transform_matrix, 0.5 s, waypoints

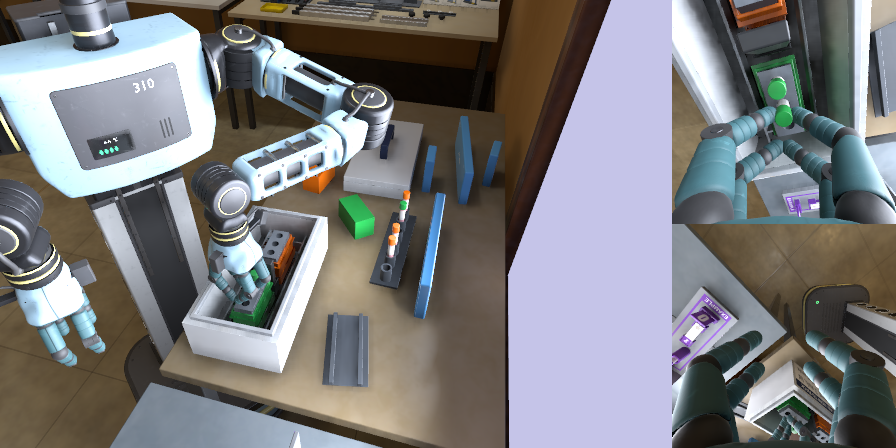R 362 -201 189, 0 0 -100, -100 6 0, 41, tips 19 -29 131, 19 29 131, -19 29 131, -19 -29 131. L 361 46 113, 1 0 -100, 91 42 1, 10, tips 19 13 131, 19 -14 130, -19 -7 128, -19 5 128. Base. Camera 878 -134 735, -60 45 -66, 60 80 0
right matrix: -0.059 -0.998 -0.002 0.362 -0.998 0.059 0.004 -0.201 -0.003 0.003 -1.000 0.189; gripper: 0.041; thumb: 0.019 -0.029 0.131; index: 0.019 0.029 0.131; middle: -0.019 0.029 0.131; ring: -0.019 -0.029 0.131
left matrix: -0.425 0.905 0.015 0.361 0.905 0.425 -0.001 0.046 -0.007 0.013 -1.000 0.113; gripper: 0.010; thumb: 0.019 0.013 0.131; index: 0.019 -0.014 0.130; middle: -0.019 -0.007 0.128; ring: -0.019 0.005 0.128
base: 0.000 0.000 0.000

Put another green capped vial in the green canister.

right matrix: -0.059 -0.998 -0.003 0.362 -0.998 0.059 0.002 -0.202 -0.002 0.003 -1.000 0.189
left matrix: -0.425 0.905 0.017 0.362 0.905 0.425 -0.002 0.046 -0.009 0.014 -1.000 0.111; gripper: 0.009; thumb: 0.019 0.014 0.131; ring: -0.019 0.007 0.128
